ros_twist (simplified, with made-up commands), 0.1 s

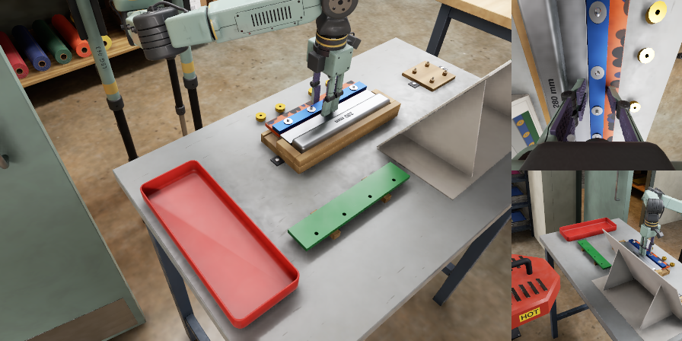R 742 276 54, 0 0 -100, -98 -18 0, 36. Base. Camera 1336 -186 603, -62 30 -73, 45 89 -1

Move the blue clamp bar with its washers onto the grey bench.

twist: {linear: {x: -0.004, y: 0.001, z: 0.000}, angular: {x: 0.00, y: 0.00, z: 0.00}}
gripper: {position: 0.015}
cmd_vel: {linear: {x: 0.000, y: 0.000}, angular: {z: 0.00}}
